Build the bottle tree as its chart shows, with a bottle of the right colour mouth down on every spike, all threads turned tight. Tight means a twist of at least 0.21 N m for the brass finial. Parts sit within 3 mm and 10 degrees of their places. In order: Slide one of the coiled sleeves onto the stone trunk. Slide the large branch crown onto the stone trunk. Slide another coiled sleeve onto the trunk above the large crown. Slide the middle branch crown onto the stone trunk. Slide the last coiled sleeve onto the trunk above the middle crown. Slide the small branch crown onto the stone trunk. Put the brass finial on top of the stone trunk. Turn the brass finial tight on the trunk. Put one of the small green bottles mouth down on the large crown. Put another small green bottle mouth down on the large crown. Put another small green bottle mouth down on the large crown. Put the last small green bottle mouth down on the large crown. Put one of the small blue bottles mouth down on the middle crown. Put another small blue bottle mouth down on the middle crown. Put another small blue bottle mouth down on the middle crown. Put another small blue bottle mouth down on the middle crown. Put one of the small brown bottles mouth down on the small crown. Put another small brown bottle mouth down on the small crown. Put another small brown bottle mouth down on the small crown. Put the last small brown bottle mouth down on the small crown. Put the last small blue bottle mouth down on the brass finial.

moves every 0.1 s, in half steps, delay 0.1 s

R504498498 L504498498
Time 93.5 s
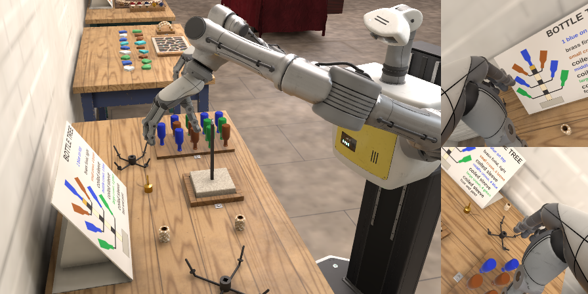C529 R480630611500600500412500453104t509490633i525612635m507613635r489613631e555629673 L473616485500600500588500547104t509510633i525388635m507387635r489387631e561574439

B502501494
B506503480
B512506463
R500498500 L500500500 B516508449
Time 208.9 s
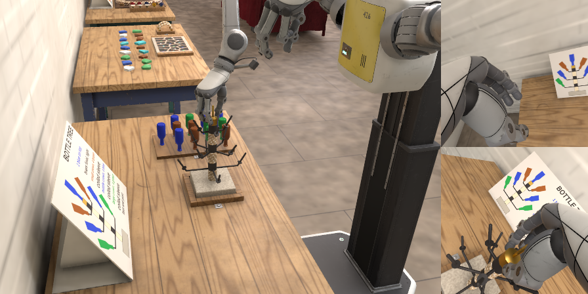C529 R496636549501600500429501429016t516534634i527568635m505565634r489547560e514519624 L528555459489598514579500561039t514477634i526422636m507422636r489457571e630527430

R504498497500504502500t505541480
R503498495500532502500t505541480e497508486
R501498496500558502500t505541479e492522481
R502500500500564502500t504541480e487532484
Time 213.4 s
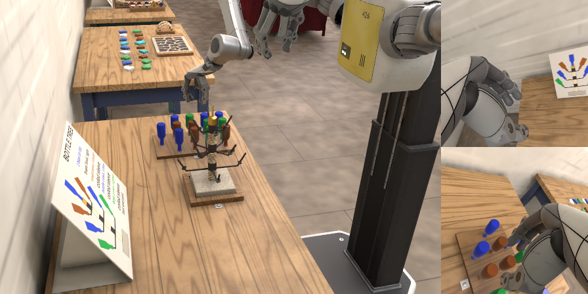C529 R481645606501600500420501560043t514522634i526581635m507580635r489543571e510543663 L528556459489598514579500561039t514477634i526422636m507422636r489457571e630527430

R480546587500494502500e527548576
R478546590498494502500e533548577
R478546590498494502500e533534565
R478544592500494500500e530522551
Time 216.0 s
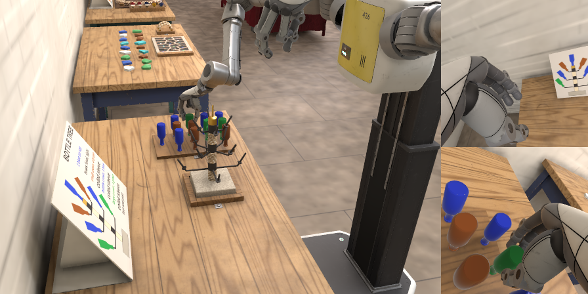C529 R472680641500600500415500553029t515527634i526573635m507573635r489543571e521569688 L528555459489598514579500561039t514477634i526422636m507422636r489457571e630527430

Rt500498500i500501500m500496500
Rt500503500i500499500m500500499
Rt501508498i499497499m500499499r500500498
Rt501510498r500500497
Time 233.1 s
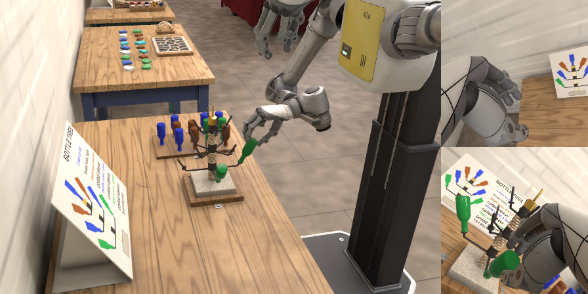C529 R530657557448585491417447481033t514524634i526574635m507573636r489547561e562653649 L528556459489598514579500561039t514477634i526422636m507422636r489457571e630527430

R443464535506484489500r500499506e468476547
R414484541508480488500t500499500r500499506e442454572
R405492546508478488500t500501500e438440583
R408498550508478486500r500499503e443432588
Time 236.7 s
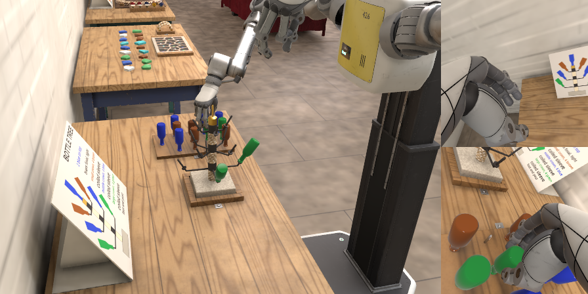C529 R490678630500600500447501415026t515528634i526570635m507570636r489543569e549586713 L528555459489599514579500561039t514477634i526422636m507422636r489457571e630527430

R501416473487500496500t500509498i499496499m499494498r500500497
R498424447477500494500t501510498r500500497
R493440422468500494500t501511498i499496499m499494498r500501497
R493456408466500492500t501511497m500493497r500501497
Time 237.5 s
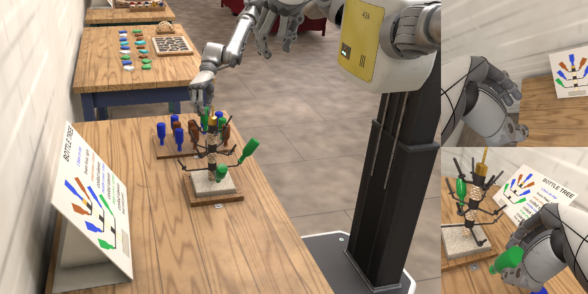C529 R488653598509592463445473421025t515528634i526570635m507570635r489545561e542582708 L528556459490599514579500561039t514477634i526422636m507422636r489457571e630527430

R498474447479502498500t500512497
R501492484t500512497
Rt500512497
Rt500512497
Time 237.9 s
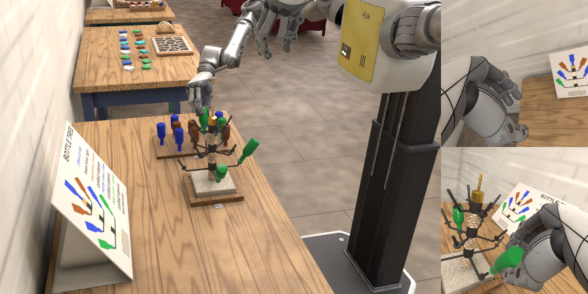C529 R487649588511587452444465425025t515528634i526570635m507570635r489547560e539588704 L528556459489598514579500561039t514477634i526422636m507422636r489457571e630527430

Rt500512497
R502498502t500512497
Rt500512497
R503498504t500512497
Rt500512497
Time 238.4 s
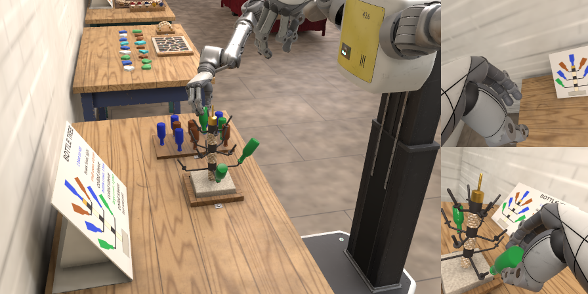C529 R487649588510587451444465425025t515528634i526570635m507570635r489547560e539589704 L528556459489599514579500561039t514477634i526422636m507422636r489457571e630527430

Rt500512497
Rt500512497
Rt500512497
R505506495t499512497m500493497
R508518486500498498500t499512497
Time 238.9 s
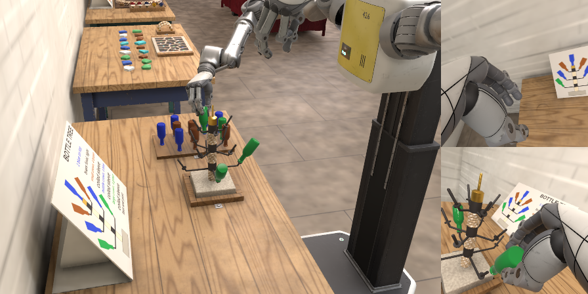C529 R487649588510587451444465425025t515528634i526570635m507570635r489547560e539588704 L528555459489599514579500561039t514477634i526422636m507422636r489457571e630527430

R507526482t499512497
R507526482t499512498
R505528485t499512498
R507532482t499512497
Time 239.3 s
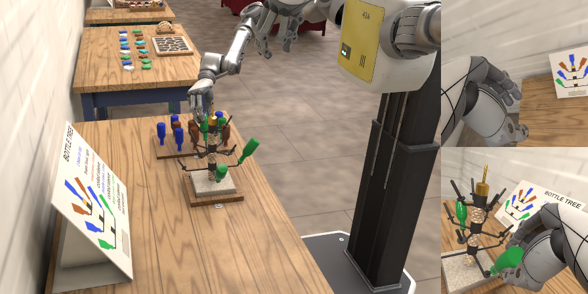C529 R488655585512587452444466425025t515528634i526569635m507570635r489547560e538594702 L528556459489599514579500561039t514477634i526422636m507422636r489457571e630527430

R507530482t499512497i500496499
R506526487t499512497
R504516491t499512497
R504506497t499512497
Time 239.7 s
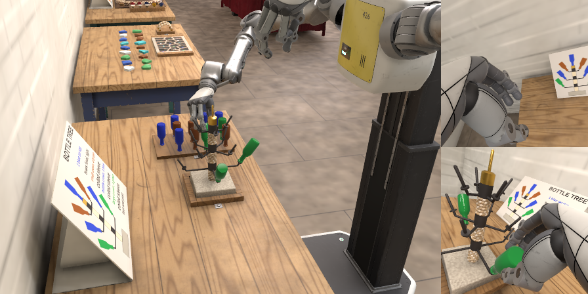C529 R489661581512587451444465425025t515528634i526569635m507570635r489547560e539601698 L528555459489599514579500561039t514477634i526422636m507422636r489457571e630527430

Rt499512497
Rt499512497
Rt499512497
Rt499506499i499498500m500496499
Rt500500501i500499500m500499500
R502496502t500499500i500501500m500501500
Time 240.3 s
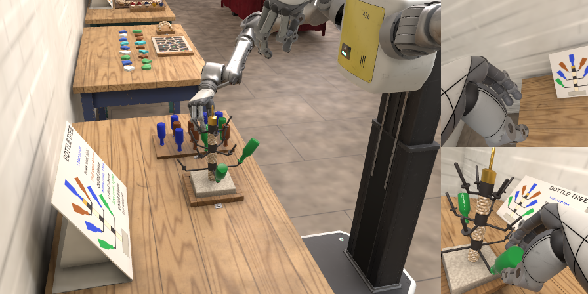C529 R489662581512587451444465425025t515528634i526570636m507570635r489547560e539603698 L528555459489599514579500561039t514477634i526422636m507422636r489457571e630527430

hold
R501492504t500500499i500502500m500501500
R500482510t500499500i500502500m500501500
R501466526502500502500t500498500i500503500m500503500
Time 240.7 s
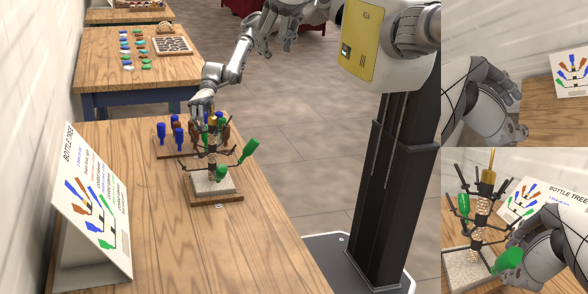C529 R489661581512587451444465425029t514526634i526571636m507571635r489547560e539602698 L528556459489599514579500561039t514477634i526422636m507422636r489457571e630527430

R503448548507500503500t499495500i500507500m500507500r500499503
R511456571515500503500t499494500i500508500m500508500r500498506
R526488587523500504500t500497500r500497507
R538516593529498505500r500498506e532444541
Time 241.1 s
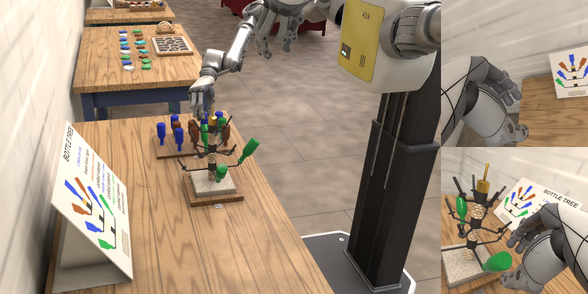C529 R490653591510590457445469423040t514521635i526578636m507578636r489545564e541590706 L528556459489598514579500561039t514477634i526422636m507422636r489457571e630527430

R540528592532498506500i499501500r500499505e535456536
R537530591532500506500e539466533
R539532590530500507500
R540530592530498507500
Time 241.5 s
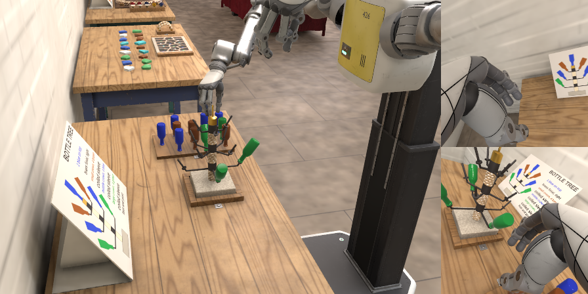C529 R496657610506597475446482418044t514520634i526580636m507580636r489543570e550581715 L528555459489598514579500561039t514477634i526422636m507422636r489457571e630527430

R540526594532498506500
R530518572525498503500
R514508532
hold
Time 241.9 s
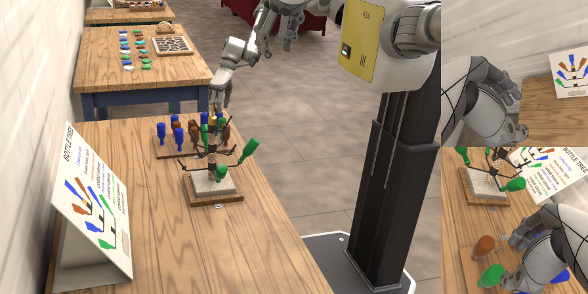C529 R504664632500600499447499415044t514521634i525581636m507580636r489543571e559574721 L528555459489598514579500561039t514477634i526422636m507422636r489457571e630527430

hold
R502498500
R504522499500500502500
R502562500
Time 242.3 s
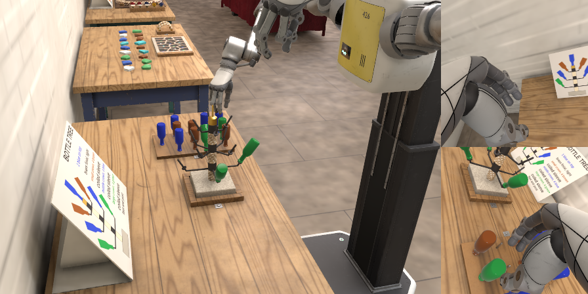C529 R504664633501600500447500415044t514521634i525581636m507580636r489543571e559573721 L528556459490599514579500561039t514477634i526422636m507422636r489457571e630527430

R502578500t501505500i500496500m500496500
R502562500t501506500i500494500m500494500
R502534500t501506500
R502512502t501505500i500494500m500494500
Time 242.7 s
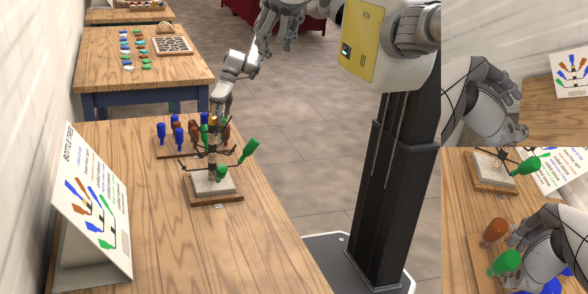C529 R504678633500600500447500415036t514524635i525577636m507577636r489543571e559585719 L528555459489599514579500561039t514477634i526422636m507422636r489457571e630527430

Rt501505500i500494500m500494500
Rt501505500i500494500m500494500
Rt500502499i500499499m500499499
Rt501507498i500498499m500498498r500500499
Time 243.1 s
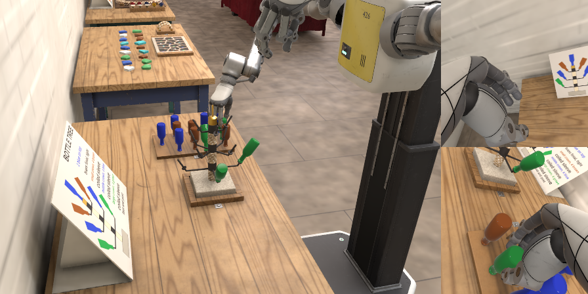C529 R504680633500600500447500415027t515528635i525571636m507571636r489543571e560587719 L528555459489599514579500561039t514477634i526422636m507422636r489457571e630527430

Rt501512497i499496499m499496498r500500497
Rt501513497i499494499m499494498
Rt501512497r500500497
R502478500t501511497i499493498r500500497
